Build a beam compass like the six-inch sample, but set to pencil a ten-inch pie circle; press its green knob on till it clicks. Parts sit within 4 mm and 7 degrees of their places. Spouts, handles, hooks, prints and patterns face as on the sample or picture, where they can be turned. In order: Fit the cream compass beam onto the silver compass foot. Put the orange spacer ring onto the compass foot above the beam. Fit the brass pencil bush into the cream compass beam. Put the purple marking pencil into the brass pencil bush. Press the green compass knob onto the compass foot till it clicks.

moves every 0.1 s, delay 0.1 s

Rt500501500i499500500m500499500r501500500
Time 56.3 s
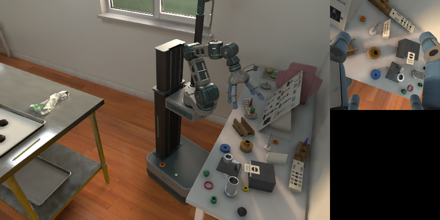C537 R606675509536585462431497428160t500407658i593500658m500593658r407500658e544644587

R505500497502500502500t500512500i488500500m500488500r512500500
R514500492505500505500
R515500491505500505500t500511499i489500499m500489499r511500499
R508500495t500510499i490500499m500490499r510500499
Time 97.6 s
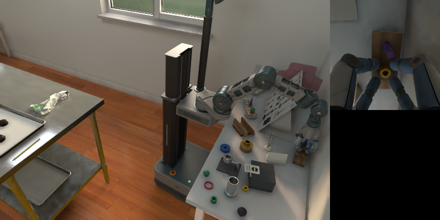C537 R692736481505600497528496404034t500474657i526500657m500526658r474500657e630648517

hold
hold
R501500499m500499500
Rt500502499i496500498m500494498r505500498
Rt500504500i496500500m500495500r504500500
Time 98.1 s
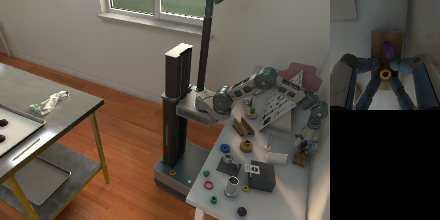C537 R692737480505600497528496404032t500474657i525500657m500525657r474500657e630648517

Rm500495500
R500500500t500503501i498500501m500497501r503500501
Rt500504501i497500501m500496501r504500501
Rt500504500i496500500m500495500r504500500
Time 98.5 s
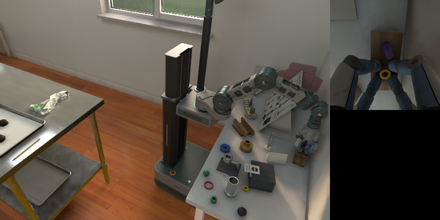C537 R692737480505600497528496404023t500478658i522500657m500520658r479500657e630648517

Rt500505500i496500500m500494500r505500500
Rt500506500i495500500m500494500r505500500
Rt500501500i495500500m500499499r501500500
Rt500504498i496500498m500493496r505500497
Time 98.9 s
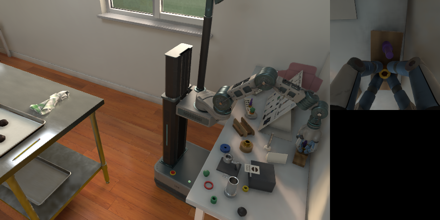C537 R692736480505600497528496404017t500481659i518500658m500518659r481500658e630648517

Rt500508495i489500494m500486492r512500493
Rt500512494i485500491m500481490r517500491
Rt500509496i488500494m500485493r513500494
Ri489500494
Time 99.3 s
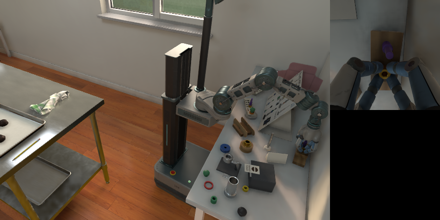C537 R692737480505600497528496404015t500482657i517500657m500516658r483500657e630648517

hold
hold
R500496500
R500492500
R500488500
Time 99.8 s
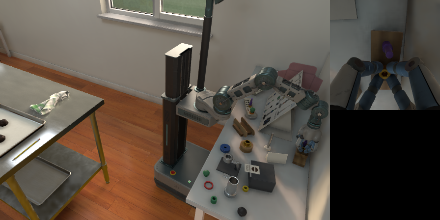C537 R692735480505600497528496404015t500482658i517500657m500516658r483500657e630648517

R499487501
R499491501
Re498502498
hold
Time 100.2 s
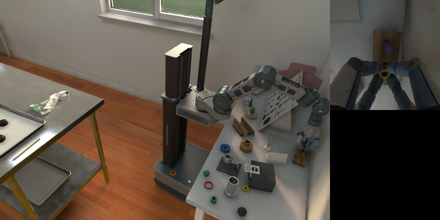C537 R692731480505600497528496404015t500482658i517500657m500516658r483500657e629647517

hold
R494495500501500498500
R485490499502501496500
R472481500503502493500t500509495i488500494m500485492r513500493
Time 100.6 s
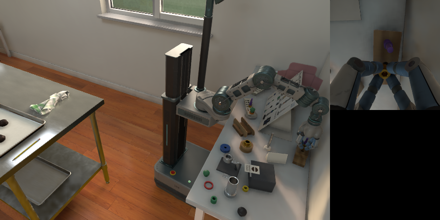C537 R691730480506600498527496404015t500482658i517500657m500516658r483500657e627647517

R464474504504502489500t500511495i486500493m500483491r515500492
R459470512502501486500t500512494i485500492m500481490r517500491
R457470518500501484500i484500491r518500491
R461472526498502482500m500481489
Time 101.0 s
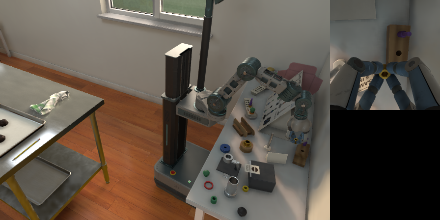C537 R674718485527596499524493403015t500482657i517500657m500516658r483500657e599633522

R465474531496502482500
R470477537495501483500
R475480542496501485500
R480483546499500491500
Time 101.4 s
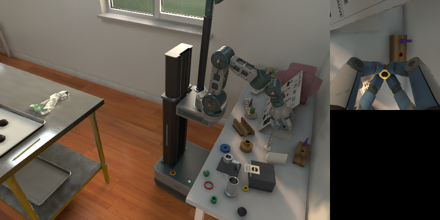C537 R662708500550586491518480404015t500482657i517500657m500516658r483500657e569629539

R485486550502499498500e460506514
R492490553504499503500
R496493554505499504500
R500495555505498505500
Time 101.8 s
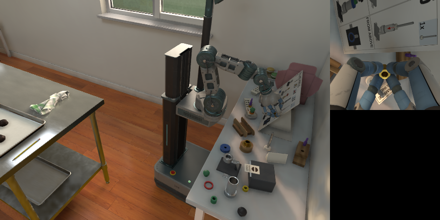C537 R657703519551586494518483403015t500482657i517500657m500516658r483500657e557631543

R503498555505498506500
R507501555505498506500
R509503555505498507500
R511505554504499507500
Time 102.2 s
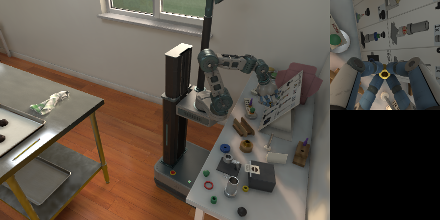C537 R660703546543590503522492403015t500482657i517500657m500516658r483500657e561634536

R513506553503499507500
R514508553503498506500
R514509553503498505500
R514510552503499504500
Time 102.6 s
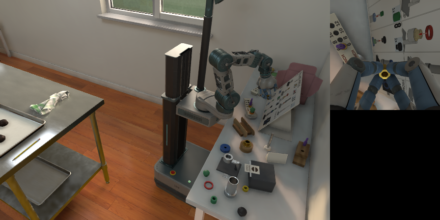C537 R666706569535593507524499403015t500482657i517500657m500516658r483500657e578631536

R514512552504499504500
R514513552504498503500
R513514551504498501500
R511516551504499500500
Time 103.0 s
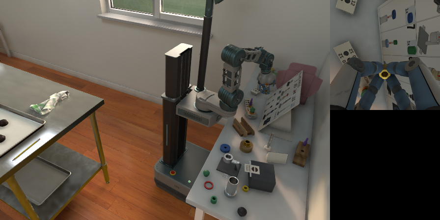C537 R671711588530595512526504403015t500482657i517500657m500516658r483500657e591629543

R509518550504499499500
R508519550504499499500
R507520550
R506521550501499502500
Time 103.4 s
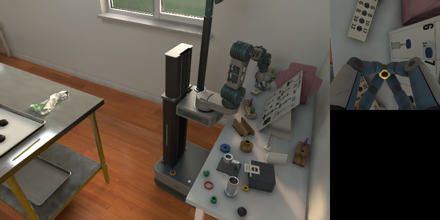C537 R676721613530594517527508404015t500482657i517500657m500516658r483500657e608629558

R506522550500499504500
R505523546498499505500
R504522542497499504500
R502517532498500502500
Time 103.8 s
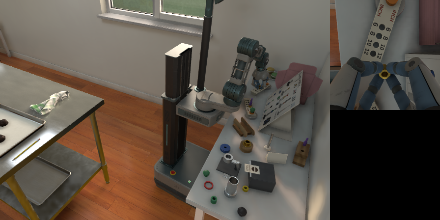C537 R678730633523596514527507404015t500482657i517500657m500516658r483500657e622631577

R501511520499500501500
R500505509t500512494m499481490r518500490
hold
hold
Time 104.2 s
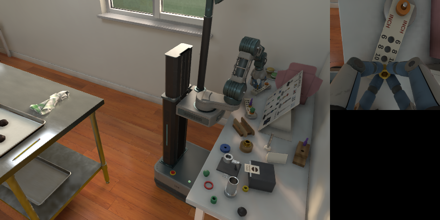C537 R678734639522597513527507404015t500482657i517500657m500516658r483500657e624633583

hold
hold
R504502504499500498500
R506505508498500497500
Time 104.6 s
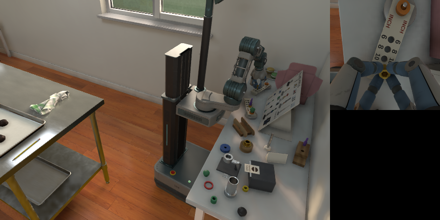C537 R679734639524596513527506404015t500482657i517500657m500516658r483500657e625633584

R506509509498500497500
R505510506499501497500e505507511
R502507503e503506505
R500504500
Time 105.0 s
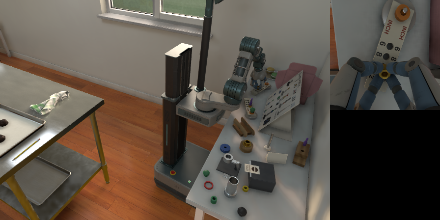C537 R681738642527596510526503404015t500482657i517500657m500516658r483500657e627635588

R499502499
R498502499499500501500
R500501500497500505500
R503501502494500510500
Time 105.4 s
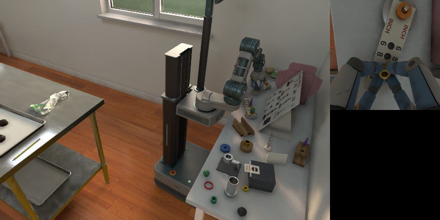C537 R681738642524597509526502404015t500482657i517500657m500516658r483500657e628636589

R505502504492500513500
R506503504492500513500m499481490
R504504502494500510500
R502505501497500506500m499481490
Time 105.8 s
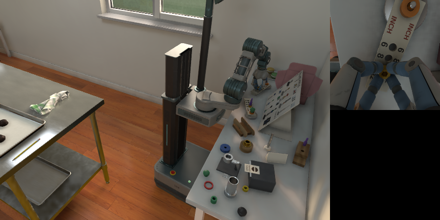C537 R682740643508600499526497404015t500482657i517500657m500516658r483500657e634639595

R501503500499500502500m499481490
Rm499481490
Rm499481490
Rm499481490
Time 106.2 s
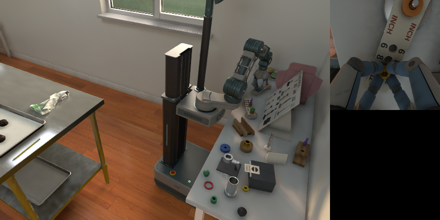C537 R683741643505600497527496404015t500482657i517500657m500516658r483500657e637641598

Rt500509496i488500494m499486493r514500493
Rt500503499i496500498m500495498r505500498
Rt500499500i501500500m500501500r499500500
Rt500497500i503500500m500503500r497500500
Rt500495500i505500500m500505500r495500500
Rt500493500i507500500m500508499r493500500
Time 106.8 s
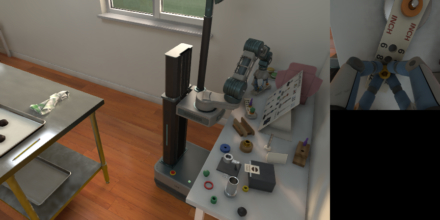C537 R683741643505600498527496404020t500480658i520500657m500519658r480500658e637641598

Rt500496500i505500500m500506499r495500500
hold
R499499500m500501500
R499492500
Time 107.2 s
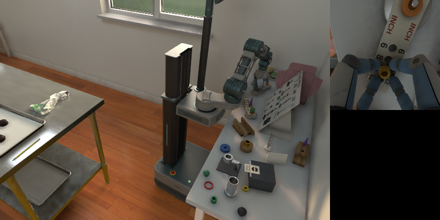C537 R683741643505600498527496404031t500475658i525500657m500525657r475500658e637641598

R499485498t500501500r501500500
R495479486501501498500t500504499i495500499m500495498r506500498
R491476473502501496500t500502500i498500501m500498500r502500500
R487472463504501494500t500504498i494500498m500493497r506500497
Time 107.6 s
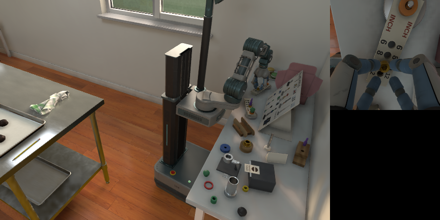C537 R681734639507600498526497403027t500477657i523500657m500523657r478500657e631636590

R486471459504502494500t500499500i501500500m500501500r499500500
R486471456504502493500t500499501i501500501m500501501r499500501
R487472455504501493500t500499501
R488473454503502492500i501500501
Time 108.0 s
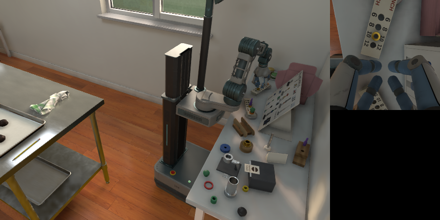C537 R676723624516599504524500403025t500477657i522500657m500522656r479500656e620630573

R489474453503502491500
R489475453503502490500
R490476452503502490500
R491477453501502491500
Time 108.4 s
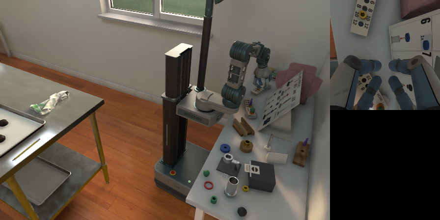C537 R670710601532594509521503402027t500477657i523500658m500523657r477500658e597629546

R492478452500503492500
R492479451499503495500
R493481450498503499500
R494482451497503501500
